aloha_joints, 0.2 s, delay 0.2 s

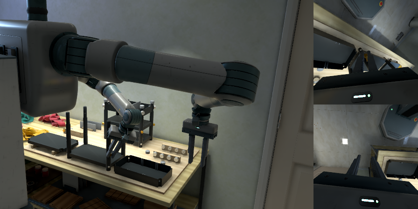R joints 82 71 -106 118 75 -71 -139, 467 -417 1016, 0 0 -100, -16 99 0, 40. L joints 69 3 -113 96 -105 97 156, 415 44 905, -8 49 -87, -81 48 34, 14. Torso joints 914. Base. Camera -410 -917 1511, 75 61 -26, 64 -76 5
[1.198, 0.052, -1.974, 1.671, -1.839, 1.701, 2.722, 0.11, 1.426, 1.242, -1.846, 2.064, 1.317, -1.231, -2.434, 0.31, 0.914, 0.000, 0.000, 0.000]

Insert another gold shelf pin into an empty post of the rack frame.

[1.212, 0.098, -1.978, 1.683, -1.848, 1.690, 2.688, 0.00, 1.426, 1.242, -1.846, 2.064, 1.317, -1.231, -2.434, 0.31, 0.914, 0.000, 0.000, 0.000]
